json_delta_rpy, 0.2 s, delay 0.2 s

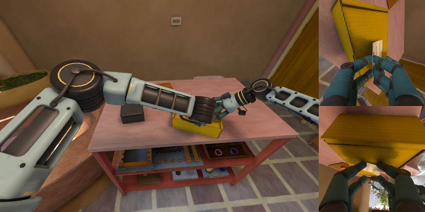R 606 -153 101, 17 66 -73, -98 14 -10, 20, tips 19 -18 131, 19 17 131, -19 18 131, -19 -18 131. L 548 -105 120, 67 -20 -72, 69 -21 70, 0, tips 19 6 129, 19 -4 130, -19 -3 130, -19 8 130. Base. Head 10 41. Camera 133 14 513, 74 13 -66, 17 -99 0

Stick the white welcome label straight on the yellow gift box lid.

{"right": {"position": {"x": 1.0, "y": -0.5, "z": 3.8}, "grip": 0.27}, "left": {"position": {"x": 4.1, "y": -0.5, "z": 6.7}, "rotation": {"roll": -0.3, "pitch": -1.9, "yaw": 0.5}, "thumb": {"thumb_x": -0.1, "thumb_y": 1.2, "thumb_z": 1.1}, "index": {"index_x": 0.0, "index_y": -2.5, "index_z": 2.0}, "middle": {"middle_x": 0.0, "middle_y": -2.6, "middle_z": 2.1}, "ring": {"ring_x": 0.0, "ring_y": 2.6, "ring_z": 2.0}}}
